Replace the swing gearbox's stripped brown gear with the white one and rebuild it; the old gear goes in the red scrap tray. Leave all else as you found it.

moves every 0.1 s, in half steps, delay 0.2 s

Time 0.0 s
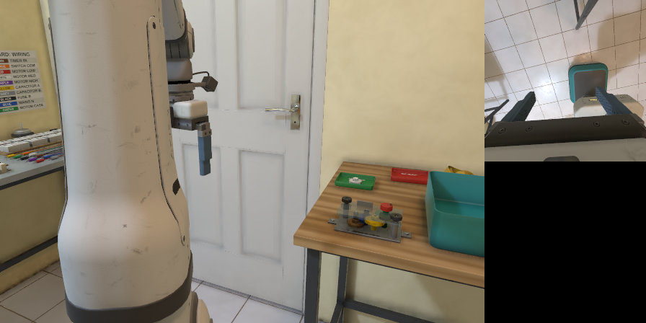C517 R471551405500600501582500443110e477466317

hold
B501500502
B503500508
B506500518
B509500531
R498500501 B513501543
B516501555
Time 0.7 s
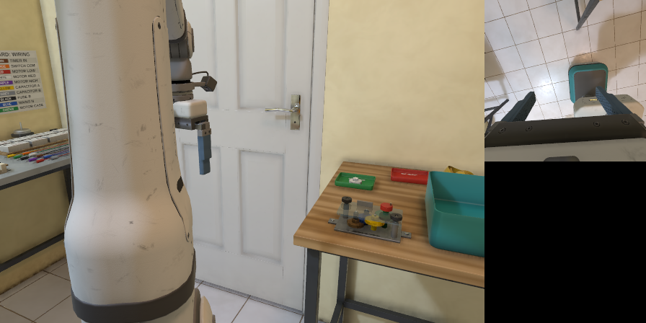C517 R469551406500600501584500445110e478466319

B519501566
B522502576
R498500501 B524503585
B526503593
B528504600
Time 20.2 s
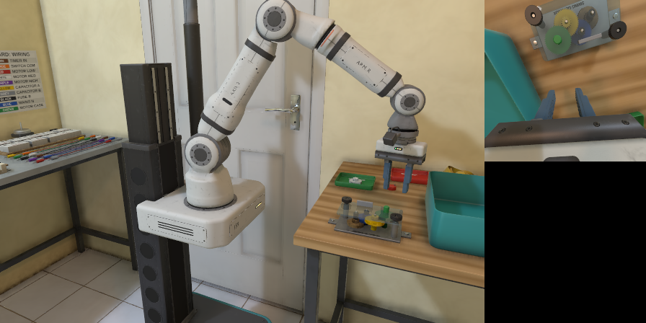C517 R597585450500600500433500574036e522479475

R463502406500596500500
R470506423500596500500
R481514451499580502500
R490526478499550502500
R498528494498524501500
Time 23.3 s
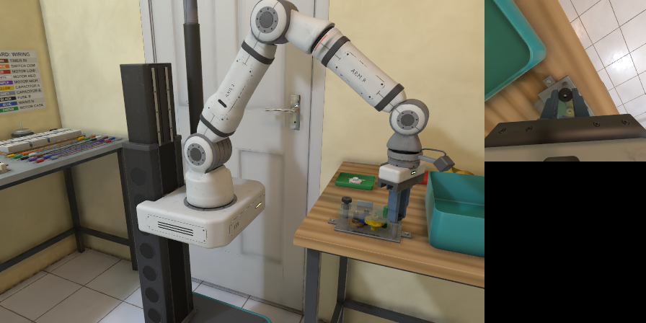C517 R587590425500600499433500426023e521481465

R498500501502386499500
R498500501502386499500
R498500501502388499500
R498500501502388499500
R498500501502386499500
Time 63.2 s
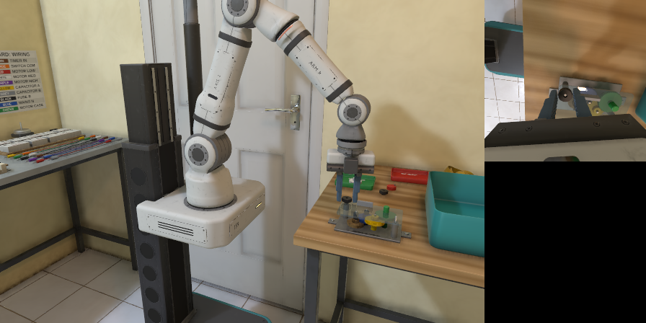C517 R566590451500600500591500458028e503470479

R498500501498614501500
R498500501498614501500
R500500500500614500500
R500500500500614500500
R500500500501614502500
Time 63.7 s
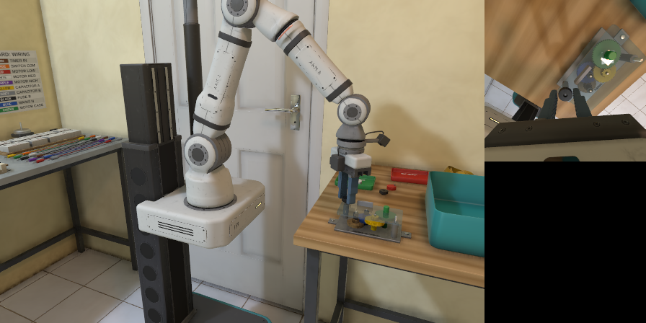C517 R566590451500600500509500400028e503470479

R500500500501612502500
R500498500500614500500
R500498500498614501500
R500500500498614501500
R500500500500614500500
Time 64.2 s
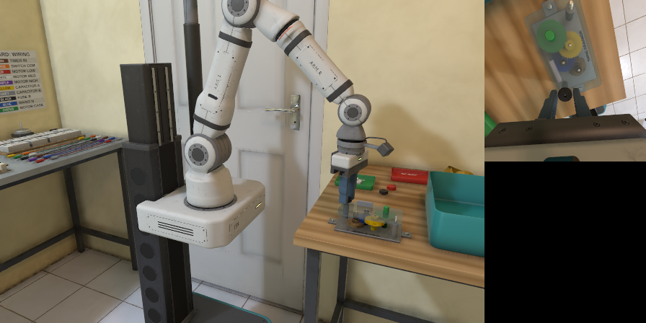C517 R566590451500600500418500442028e503470479

R500500500500614500500
R500500500500612500500
R500500500500612500500
R500500500500614500500
R500498500498614501500
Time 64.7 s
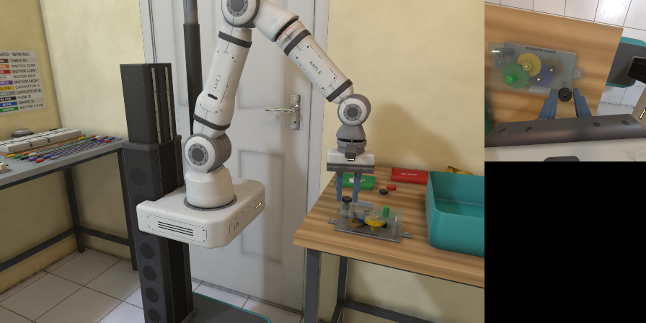C517 R566590451500600500409500541028e503470479

R500500500499614502500
R500500500500614500500
R500500500500614500500
R498498501500588500500
R500500500500544500500
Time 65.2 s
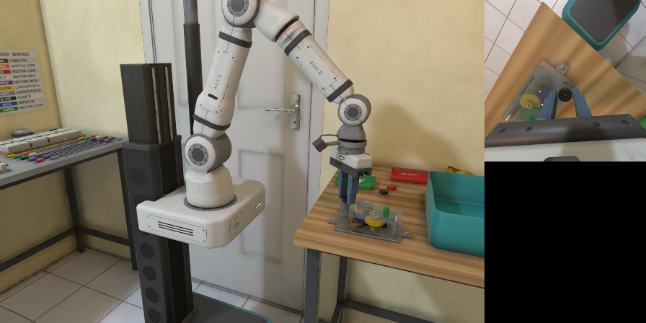C517 R566590451500600500489500599028e503470479

R500500500
hold
hold
R500500500500500500472
hold
hold
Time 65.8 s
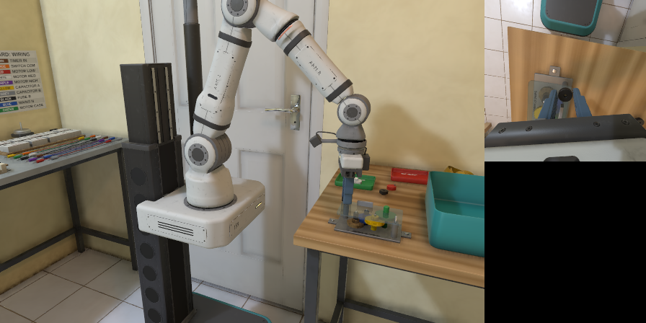C517 R566590451500600500519500598028e503470479

hold
R500500500500474500500
R500500500500430500500
R500498500500400500500
R500498500500388500500
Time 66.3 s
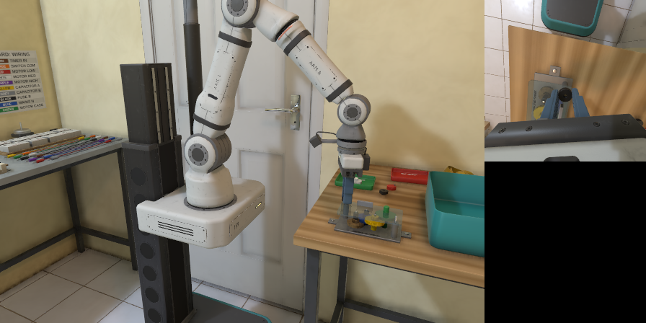C517 R566590451500600500506500600023e503470479

R500498500500386500500
R500498500500386500500
R500498500502386499500
R500498500502386499500
R500498500502386499500
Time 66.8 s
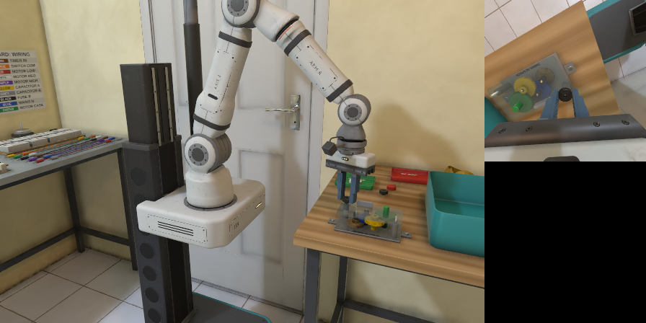C517 R566590451500600500418500557023e503470479

R498498501502386499500
R498498501502386499500
R498498501500388500500
R498498501500388500500
R498498501502386499500
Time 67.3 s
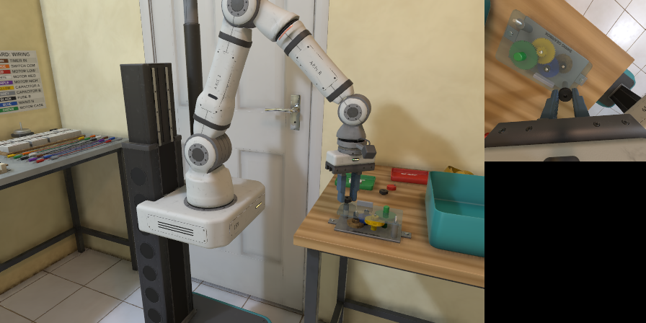C517 R566590451500600500409500458023e503470479

R498498501502386499500
R498498501502386499500
R498498501502386499500
R498498501502386499500
R498498501502386499500
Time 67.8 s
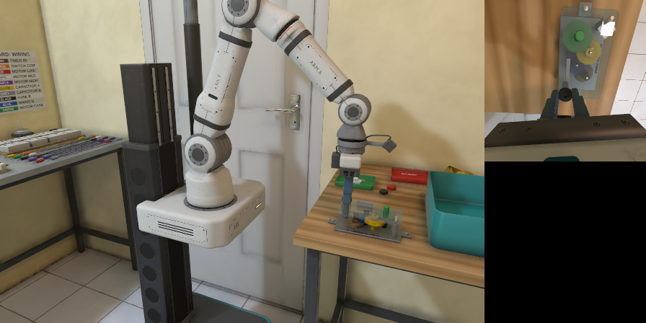C517 R566590451499600500490500400023e503470479

R498498501502386499500
R498498501502386499500
R498498501502386499500
R498498501502386499500
R498498501502386499500
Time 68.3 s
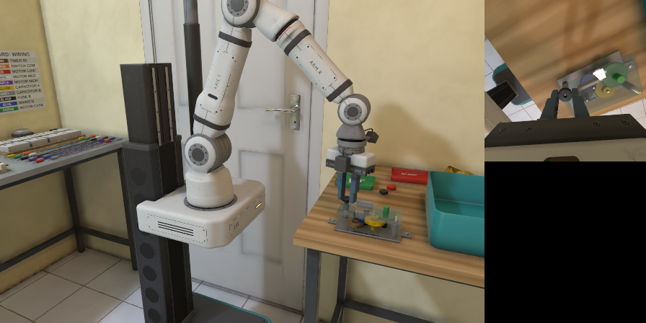C517 R566590451500600499581500442023e503470480

R498498501502386499500
R500498500500386500500
R500498500500386500500
R500498500500386500500
R500498500500412500500
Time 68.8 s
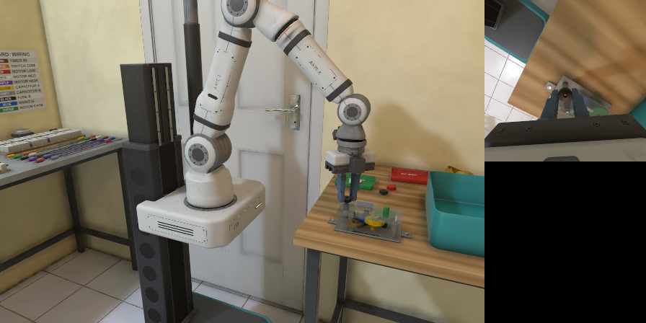C517 R566590451500600500591500541023e503470479

R500498500500456500500
hold
R500498500500498500500
hold
hold
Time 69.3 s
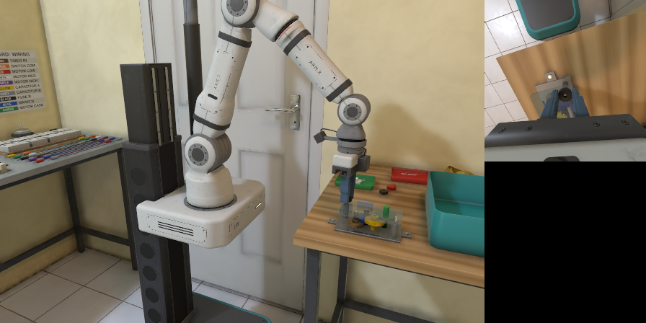C517 R566590451500600500560500580023e503470479

R500498500500500500510
R500498500500500500505
hold
hold
R498500501500526500500
R498500501501570502500
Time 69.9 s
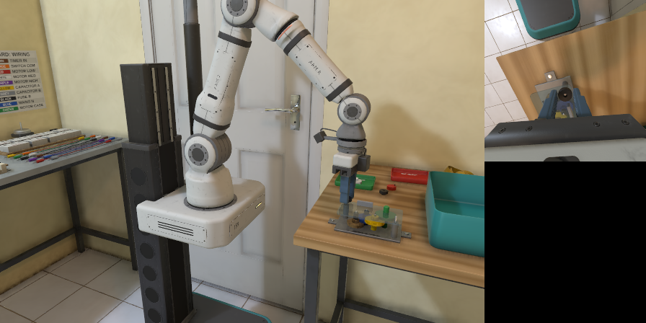C517 R566590451500600500560500580028e503470479

R500500500501602502500
R500500500498612501500
R500500500498614501500
R500500500500614500500
R500500500500614500500
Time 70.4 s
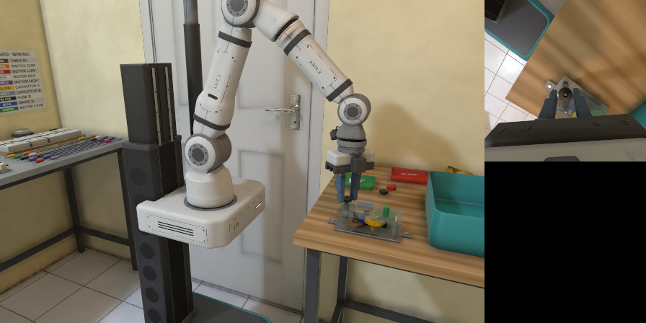C517 R566590451500600500600500508028e503470480

R500500500501612502500
R500498500499612502500
R500500500498614501500
R500500500498614501500
R500500500500614500500
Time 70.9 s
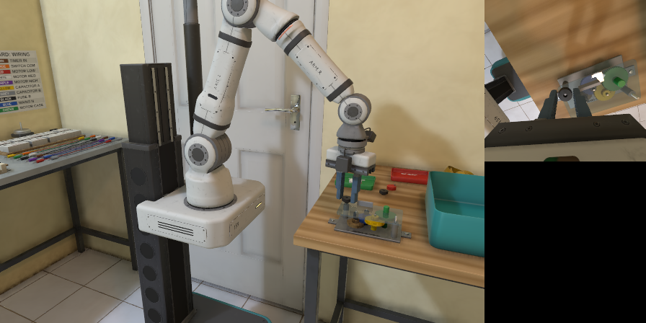C517 R566590451500600500558500418028e503470480

R500500500500614500500
R498500501500614500500
R498498501500614500500
R500498500500614500500
R500500500501614502500
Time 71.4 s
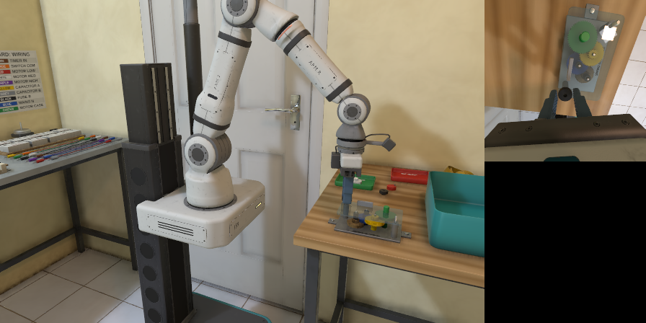C517 R566590451500600500458500409028e503470479

R500500500501614502500
R500500500498612501500
R500500500498612501500
R500500500500614500500
R500500500500614500500
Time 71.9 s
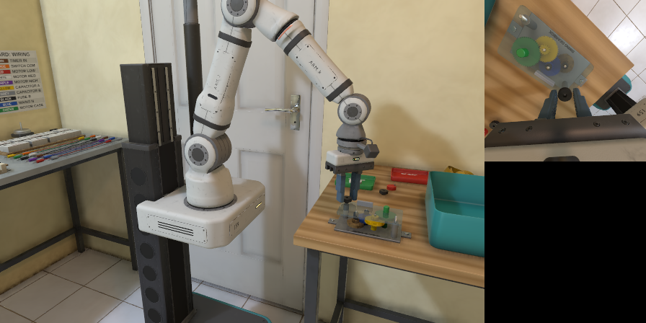C517 R566590451500600500401500490028e503470479

R500498500498614501500
R500498500498614501500
R500500500500614500500
R500500500500614500500
R500500500500614500500
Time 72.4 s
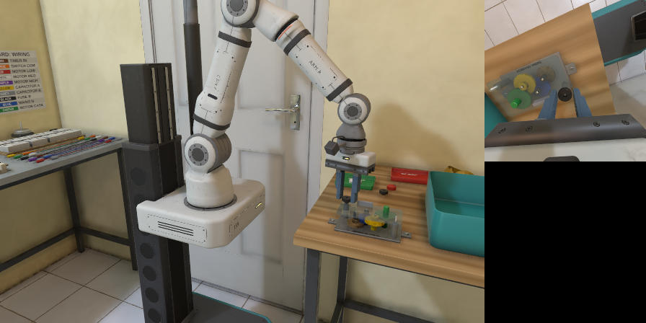C517 R566590451500600500441500581028e503470479

R500500500500614500500
R500500500500588500500
R500500500498544501500
hold
hold
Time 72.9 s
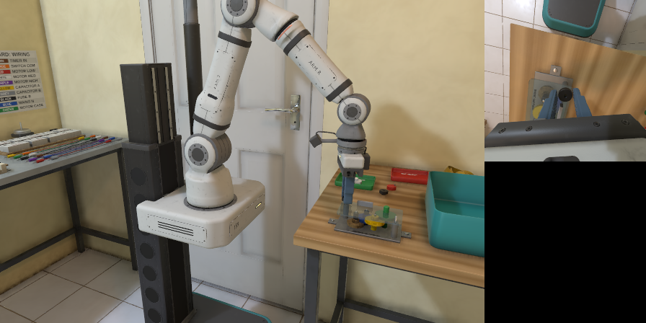C517 R566590451500600500519500598028e503470479

hold
R500498500500500500472
hold
hold
hold
hold
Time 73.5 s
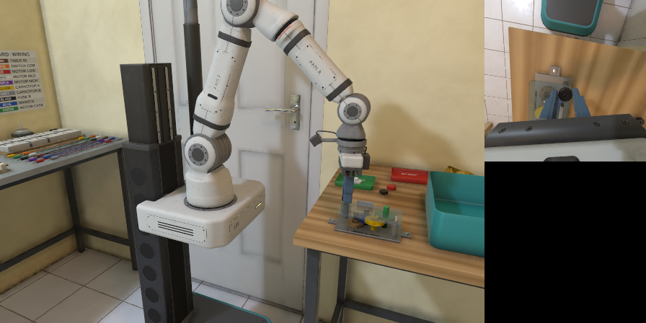C517 R566590451500600500520500598024e503470480

hold
R500500500502474499500
R500500500502430499500
R500500500502398499500
R500500500502388499500
R500500500502388499500
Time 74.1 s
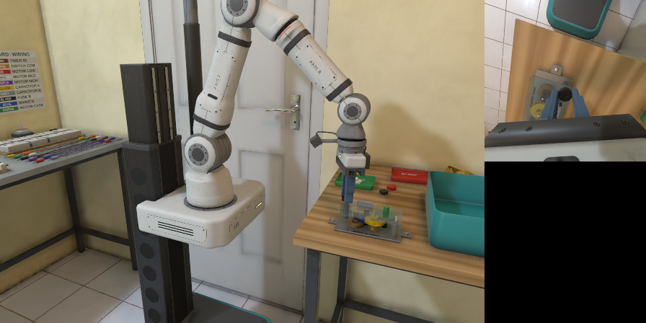C517 R566590451500600500487500599023e503470480

R500500500502386499500
R500500500502386499500
R500500500502386501500
R500500500502386501500
R500500500502386499500
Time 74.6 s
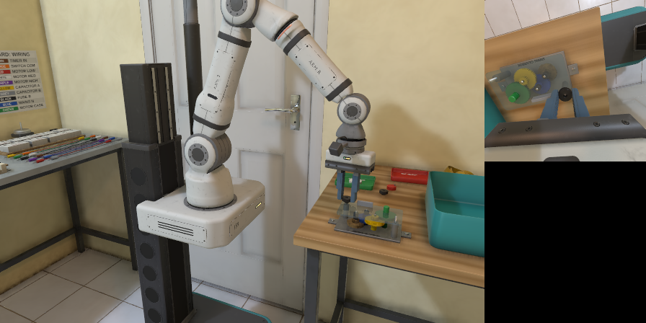C517 R566590451500600500408500539023e503470480

R498500501500386500500
R498500501500386500500
R498500501500386500500
R498500501500386500500
R498500501502386499500
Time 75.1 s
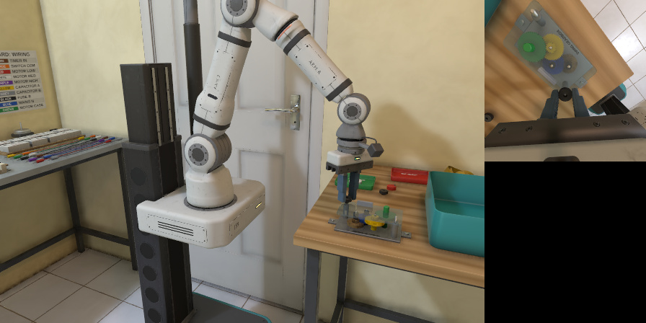C517 R566590451500600500420500440023e503470480

R498500501502386499500
R498500501502386499500
R498500501502386499500
R498500501502386499500
R498500501502386499500
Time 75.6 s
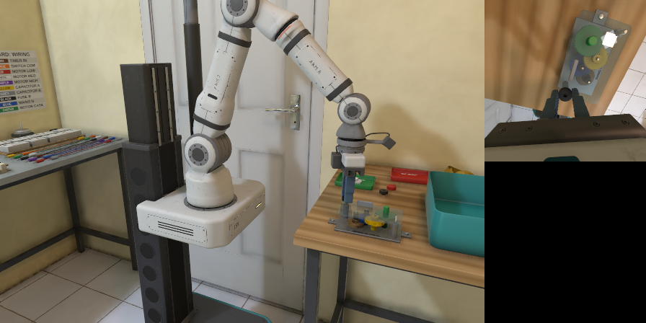C517 R566589451500600500512500401023e503470480

R498500501502386499500
R498500501502386499500
R498500501500386500500
R498500501500388500500
R500500500501386502500
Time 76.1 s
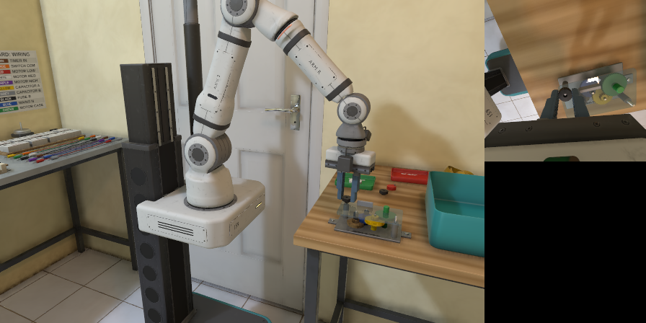C517 R566589451500600500592500460023e502470480

R500500500501386502500
R500500500502386499500
R500500500502386499500
R500500500500412500500
R500500500500456500500
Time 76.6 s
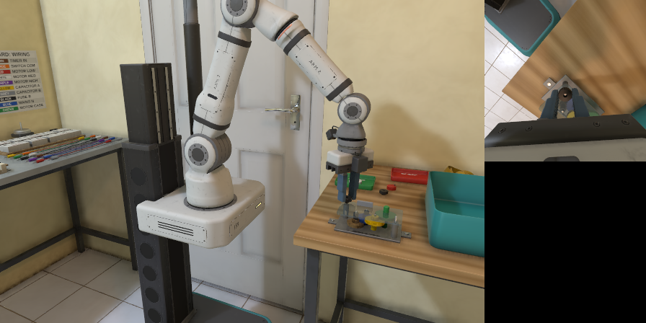C517 R566589451500600500581500559023e503470480

hold
R500500500500498500500
hold
hold
R500500500500500500510
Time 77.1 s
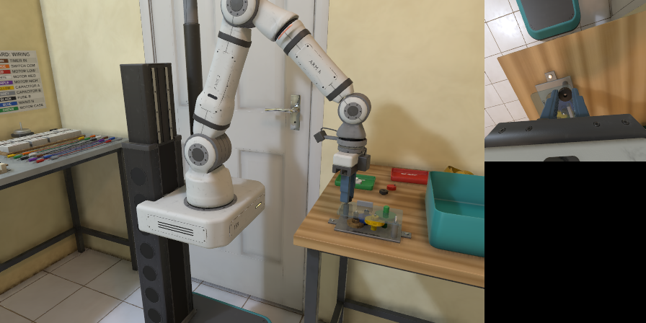C517 R566589451500600500560500580023e503470480

R500500500500500500505
hold
hold
R500500500500526500500
R500498500500570500500
R500498500500602500500
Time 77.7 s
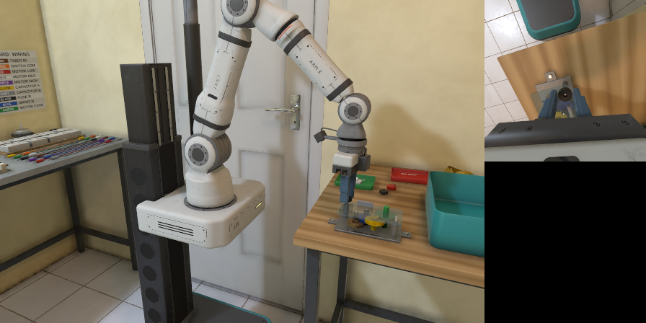C517 R566589451500600500565500576028e503470480

R500500500500612500500
R500500500498612501500
R500500500498614501500
R500500500500614500500
R500500500500614500500
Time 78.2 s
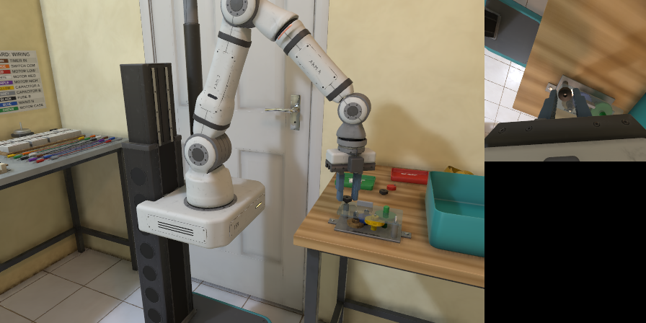C517 R566589451500600500599500488028e503470480

R500500500501614502500
R498500501501614502500
R500500500500614500500
R500498500498614501500
R500498500499612502500
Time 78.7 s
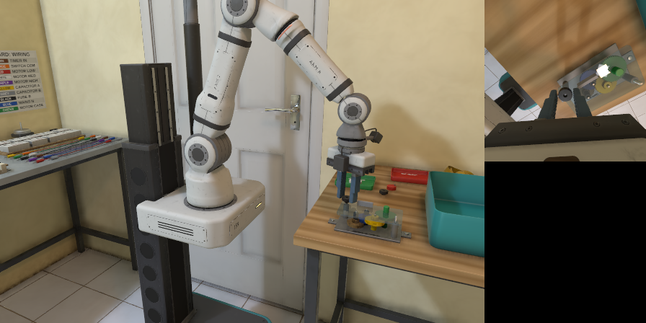C517 R566589451500600500539500408028e503470479

R500500500501612502500
R500500500500614500500
R500500500498614501500
R500500500498614501500
R500500500500614500500
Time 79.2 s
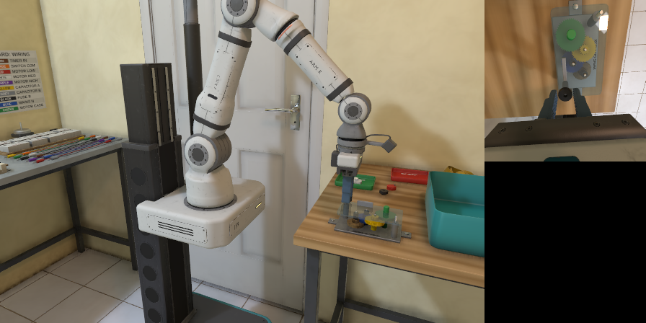C517 R566589451500600500441500420028e503470480

R500500500500614500500
R500500500500614500500
R500500500500614500500
R498498501500614500500
R500498500498614501500
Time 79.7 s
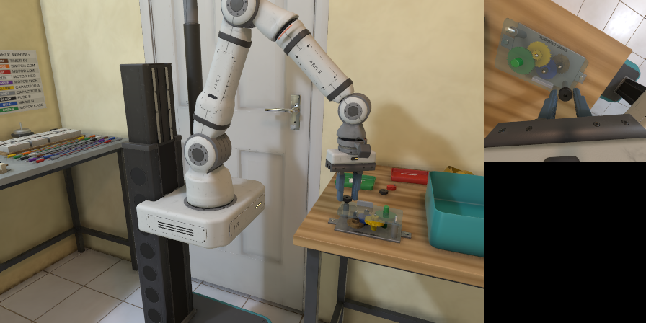C517 R566589451500600500401500511028e503470479

R500500500499614502500
R500500500500612500500
R500500500500612500500
R500500500498614501500
R500500500498614501500
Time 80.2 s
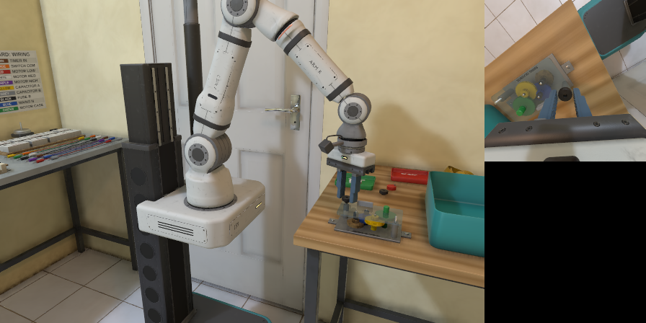C517 R566589451500600500459500591028e503470479

R500500500500588500500
R500498500500544500500
R500500500
R500500500500502500500
hold
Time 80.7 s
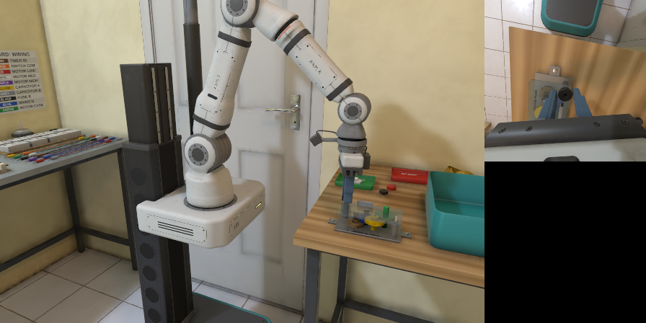C517 R566589451500600500519500598028e503470480

hold
R500500500500498500472
hold
R500500500500500500500
hold
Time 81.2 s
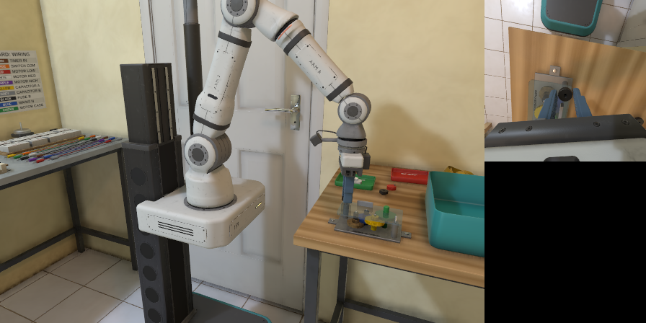C517 R566589451500600500519500598028e503470479

hold
hold
R500500500500476500500
R498500501500432500500
R498500501500398500500
R498500501502388499500
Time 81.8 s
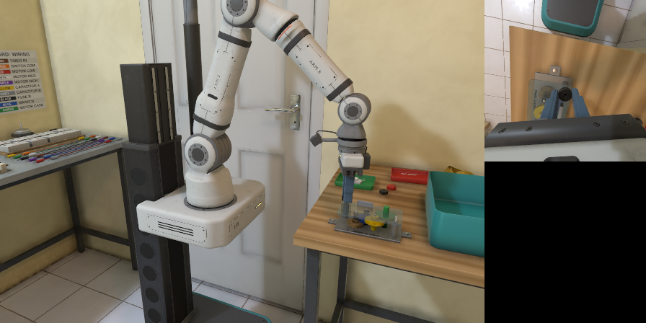C517 R566589451500600500506500600023e503470480

R498500501502386499500
R498500501502386499500
R498500501502386499500
R498500501502386499500
R500500500500386500500
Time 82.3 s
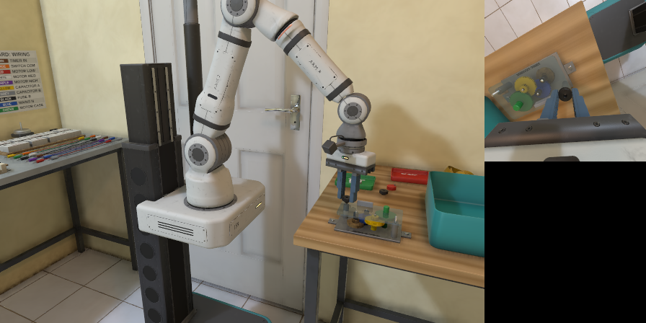C517 R566589451500600500418500557023e503470480

R500500500500386500500
R500500500502386499500
R500500500502386499500
R500500500502386499500
R500500500500386500500
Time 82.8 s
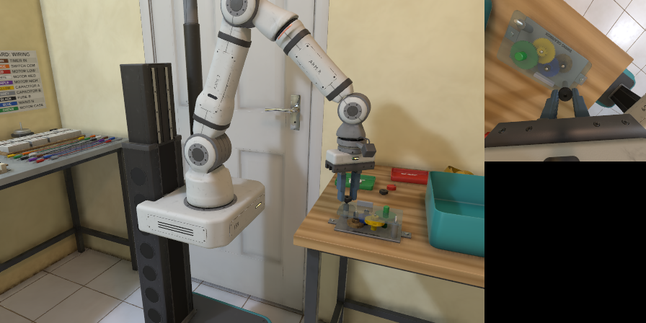C517 R566589451500600500409500458023e503470480

R500500500502386499500
R500500500502386499500
R500500500502386499500
R500500500502388499500
R500500500502388499500
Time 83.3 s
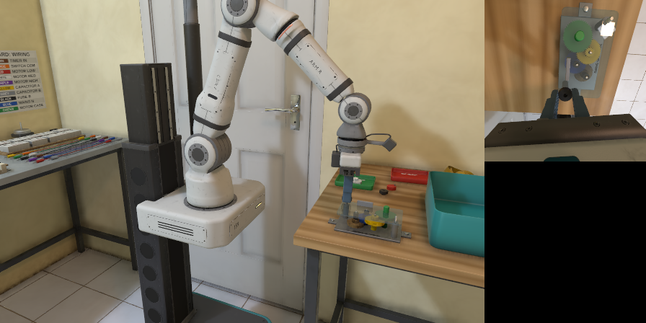C517 R566589451499600499491499400023e503470480

R500500500502386499500
R500500500504386499500
R500500500504386499500
R500500500502386499500
R500500500500386500500
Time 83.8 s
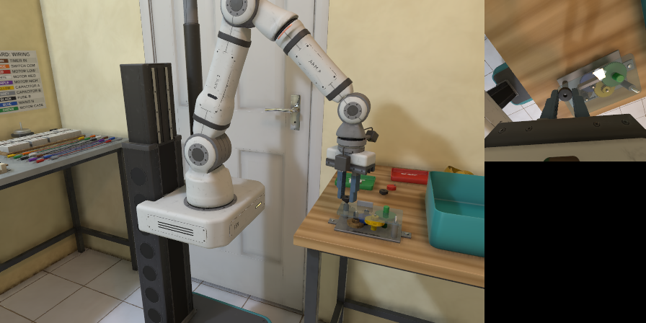C517 R566589451500600500581500442023e502470480

R500500500500386500500
R500500500500386500500
R498500501500386500500
R498500501502386499500
R498500501502410499500
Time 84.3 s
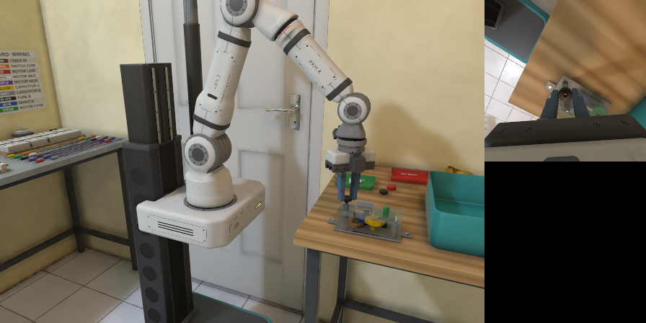C517 R566589451500600500591500541023e502470480

R498500501500456500500
R498500501500488500500
hold
hold
R498500501500500500510
